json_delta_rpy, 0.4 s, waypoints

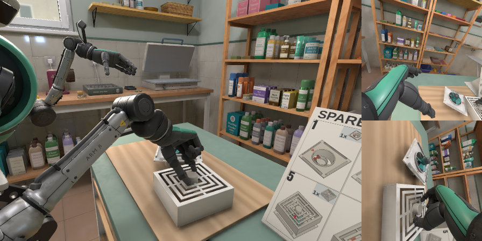R 366 -447 78, 19 -47 -86, 92 39 -1, 29, tips 15 16 124, 15 77 125, 6 43 75, -10 40 66, -21 39 60. L 491 7 299, -2 -78 -63, -99 11 -11, 96, tips 15 12 123, 21 -106 124, 4 -106 125, -13 -107 122, -28 -104 102. Camera 18 -710 338, 73 62 -28, 65 -76 1

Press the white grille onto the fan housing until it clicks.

{"right": {"position": {"x": 0.2, "y": -0.1, "z": -2.8}, "grip": 0.24, "thumb": {"thumb_x": 0.0, "thumb_y": 6.0, "thumb_z": 0.0}, "index": {"index_x": 0.0, "index_y": -5.1, "index_z": 0.0}, "middle": {"middle_x": -0.3, "middle_y": 0.0, "middle_z": 0.3}, "ring": {"ring_x": 0.0, "ring_y": 0.0, "ring_z": 0.3}, "little": {"little_x": 0.2, "little_y": 0.0, "little_z": -0.7}}, "left": {"position": {"x": 0.2, "y": 0.0, "z": -0.1}}}
